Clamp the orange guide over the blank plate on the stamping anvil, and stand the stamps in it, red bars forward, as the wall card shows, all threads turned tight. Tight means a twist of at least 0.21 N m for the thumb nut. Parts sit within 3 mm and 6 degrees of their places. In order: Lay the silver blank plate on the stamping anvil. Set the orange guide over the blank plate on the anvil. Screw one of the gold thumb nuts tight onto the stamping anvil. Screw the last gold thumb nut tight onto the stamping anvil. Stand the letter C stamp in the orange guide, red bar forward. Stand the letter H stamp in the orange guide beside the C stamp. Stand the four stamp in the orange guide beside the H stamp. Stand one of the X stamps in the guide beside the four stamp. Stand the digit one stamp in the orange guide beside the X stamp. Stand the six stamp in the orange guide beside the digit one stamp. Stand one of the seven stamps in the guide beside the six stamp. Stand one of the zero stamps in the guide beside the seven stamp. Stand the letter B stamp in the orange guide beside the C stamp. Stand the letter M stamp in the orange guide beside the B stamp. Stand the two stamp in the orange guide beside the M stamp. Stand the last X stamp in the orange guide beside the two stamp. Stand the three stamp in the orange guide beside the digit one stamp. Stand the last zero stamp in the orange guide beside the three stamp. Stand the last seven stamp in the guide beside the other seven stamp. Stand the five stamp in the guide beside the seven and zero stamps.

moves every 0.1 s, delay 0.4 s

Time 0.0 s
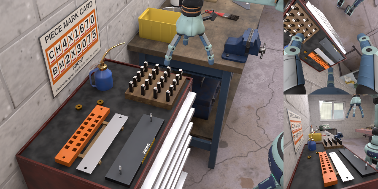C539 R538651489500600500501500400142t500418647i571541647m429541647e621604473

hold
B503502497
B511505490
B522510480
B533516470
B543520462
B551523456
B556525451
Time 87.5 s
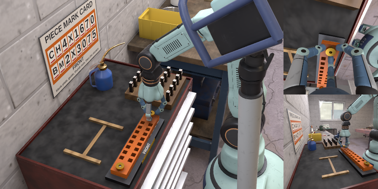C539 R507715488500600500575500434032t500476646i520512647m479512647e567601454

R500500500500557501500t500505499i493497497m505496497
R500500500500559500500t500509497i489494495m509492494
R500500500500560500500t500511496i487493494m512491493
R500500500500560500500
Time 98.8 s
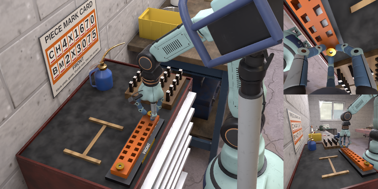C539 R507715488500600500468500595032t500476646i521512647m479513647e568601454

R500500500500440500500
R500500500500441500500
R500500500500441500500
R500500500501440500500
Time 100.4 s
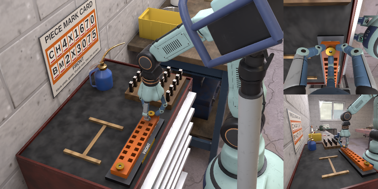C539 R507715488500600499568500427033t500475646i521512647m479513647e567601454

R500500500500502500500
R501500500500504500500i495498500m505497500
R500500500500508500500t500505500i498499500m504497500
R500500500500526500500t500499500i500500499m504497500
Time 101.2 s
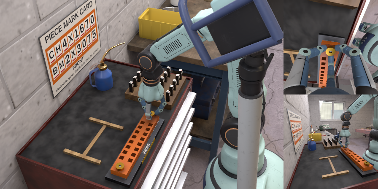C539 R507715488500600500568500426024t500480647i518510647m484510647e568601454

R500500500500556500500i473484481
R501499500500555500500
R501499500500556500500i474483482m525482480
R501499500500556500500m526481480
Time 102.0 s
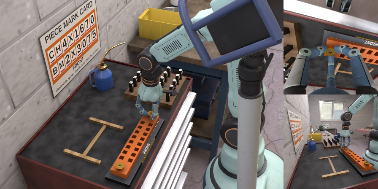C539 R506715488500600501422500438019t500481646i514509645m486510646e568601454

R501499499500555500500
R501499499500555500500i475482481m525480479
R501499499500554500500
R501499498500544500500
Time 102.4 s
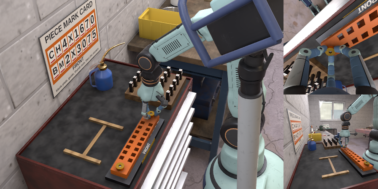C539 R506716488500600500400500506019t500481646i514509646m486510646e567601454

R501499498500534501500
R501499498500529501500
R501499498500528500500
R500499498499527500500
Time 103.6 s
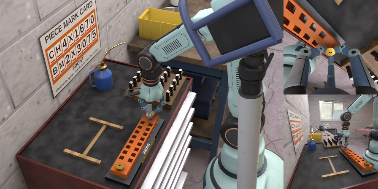C539 R507716488500600500519500598020t500481646i515509646m486510646e567601454

R499499498500527500500i475483482m523478480
R499499499500528501500
R498499499500528501500t500523487i473485482m521476480
R498499499500528500500
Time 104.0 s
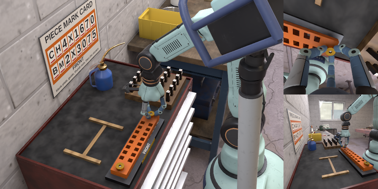C539 R507716488501600500558500582020t500481646i515508646m487510646e567601454

R498499500500526500500
R498499500500520500500i471487482m519474481
R498499500500513500500
R498499501500511500500i470489482m517473481
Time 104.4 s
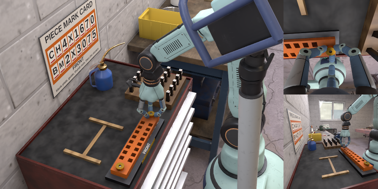C539 R507716488500600500585500552020t500481646i517507646m489512645e568601454

R500500501500496500500
R500500501500492500500i469491482m517472481
hold
R499500500
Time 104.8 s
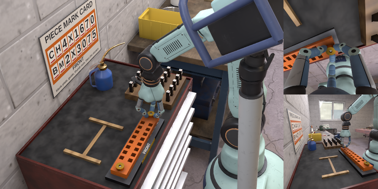C539 R507716487500600500597500523020t500481646i519505646m490512645e567601454

Rm517472481
Rt500514493i482494491m513486490
R499500500500500500500t500501499i498499499m501498499
Rt500498500i501501500m499501500
Rt500496500i503502500m496501500
R499497500500501500500t500496500i503502500m496500500
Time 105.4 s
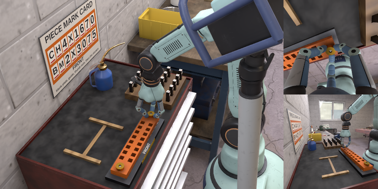C539 R507716488500600500596500529020t500480646i518506646m489511645e568601454

R500493500m497500500
R500488500t500501500
R500484500t500501500i501502500m497501500
R500486500t500500501i500503500m496500500
R500493500t500499500m495500501
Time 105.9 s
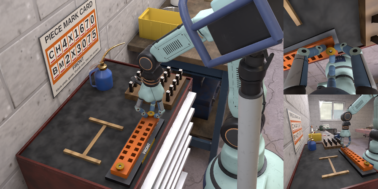C539 R507715488500600500596500528029t500476646i522508646m485513646e569601453

Rt500499500i499502500m496499501
hold
Ri500501500
R500497502t500504500i495498500m504497500
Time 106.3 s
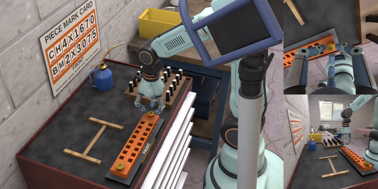C539 R507709488500600500596500528031t500476646i523510647m483513646e571600452

R498492507
R496491514500492500500t500504500
R494494521500475500500t500501500i498499499
R492498524500461500500t500506497i491495496m508495496
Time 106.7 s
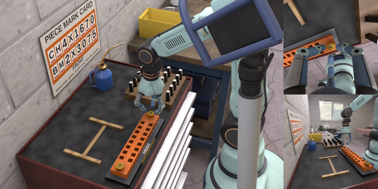C539 R507709488500600500596500528033t500475646i522512647m479512646e571600452

R492500524500453499500t500501499i497499499m502499499
R494500521500450500500t500506498i492496497m508496497
R494500520500447500500t500508497i489494495m510494495
R494500519501448500500t500510496i488493493m512493493
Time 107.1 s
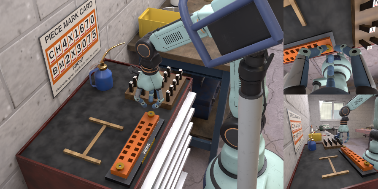C539 R505706493500600500590500544024t500479646i517510647m483510646e569601453

R494501518501448500500t500496502i507504503m494503503
R495501518500448500500t500493504i510506505m491506505
R495500517500448500500
R495500517501447500500
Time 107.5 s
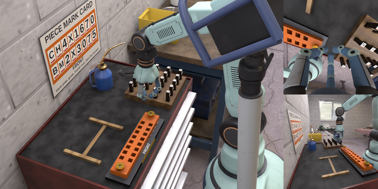C539 R502706503500600499536500593008t500485644i509506643m491506643e563602457

R495500517501448500500
R494500517500448500500
R494501517500448500500
R495501518500448500500
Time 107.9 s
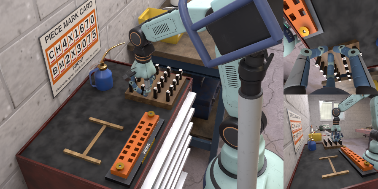C539 R499706511500600500459500591017t500483646i515508646m486508646e559603461

R495500518501449500500
R495500518501449500500
R494500519501448500500
R493501520500448500500
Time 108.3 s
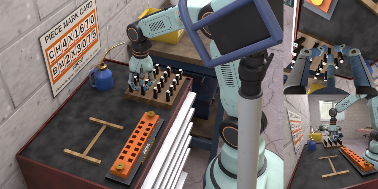C539 R497706518500600500406500535020t500482646i516509646m485509646e555605466

R493501521500448500500
R493501523501454500500
R493501524501465500500
R493501523500478500500
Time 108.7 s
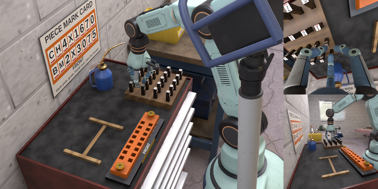C539 R494706527499600500413499450020t500482646i516509646m485509646e550608472

R495502517500491500500
R497502509
R499501503501500500500
R500500501
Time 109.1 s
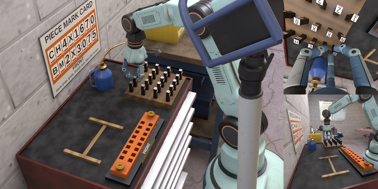C539 R491706537500600499457499410020t500482646i516509646m485509646e545613479

hold
hold
hold
R500505499t500504500i496498500m504498500
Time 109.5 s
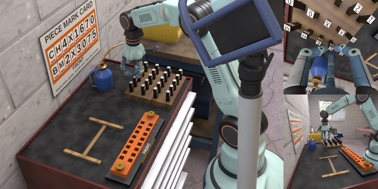C539 R489707541500600499462499408020t500482646i516509646m485509646e544614481

R501511499500499499500
R501511499t500504500i496498500
R500508500t500504500i496498500m504498500
R500505500t500504500i499500500m500501500
R500501500t500501500i498500499m502500499
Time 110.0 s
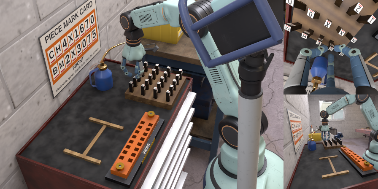C539 R489708541500600500461500408019t500483646i516509646m485509646e544614481

R500492500t500502499i494497497m506497497
R500481499t500505497i489494494m511494494
R499469498i490495495m510494495
R499461494t500504498
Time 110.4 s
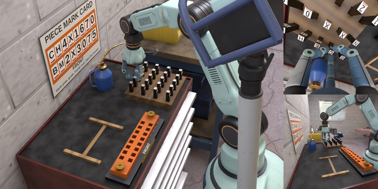C539 R490711541501600500462500407013t500488647i514507647m487507647e543615482

R498464483
R498476478t500501502i501501503m499501503
R499490487
Rt500502501i500500502m500500502
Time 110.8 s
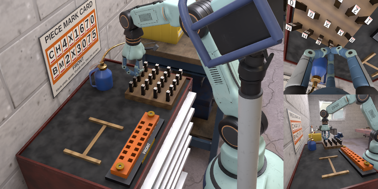C539 R489704540500600500462500407000t500491645i507504644m493504644e545613480

Rt500505500i497498501m503498501
R500500500500500500500i496498500m504498500
R500501500t500491500i507504500m493504500
R500507503t500489499i509505499m491505499
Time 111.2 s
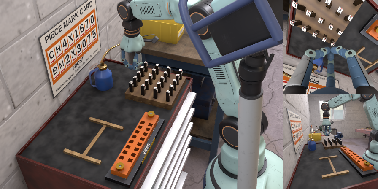C539 R489693534500600500462500407002t500491646i508504646m492504646e548610474

R501514507
R501520511
R501523512i502501500m498501500
R501522511
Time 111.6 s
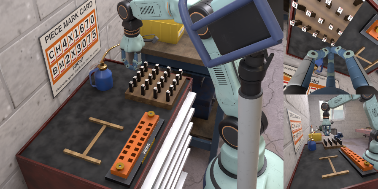C539 R489693534501600500462500407001t500492648i508505647m492505647e548610474

R501518509
R500512506
R500507503500501500500
R500503502
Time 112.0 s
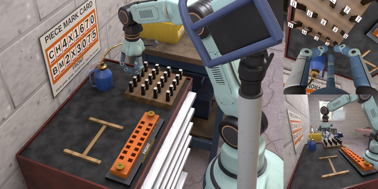C539 R489701538501600500462500407020t500482647i516509647m484509647e546612478

hold
hold
hold
hold
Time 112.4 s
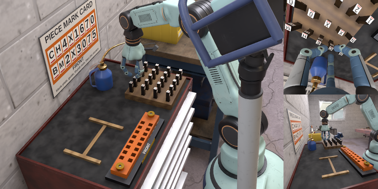C539 R489707541501600500462500408020t500482647i516509646m484509646e544614481

R500506499499499501500t500505500i496498500m504498500
R500511498
R500511499t500505500i496497500m504498500
R500508499t500505500i496497500m504497500
R501505500t500502499i496498498m503498498
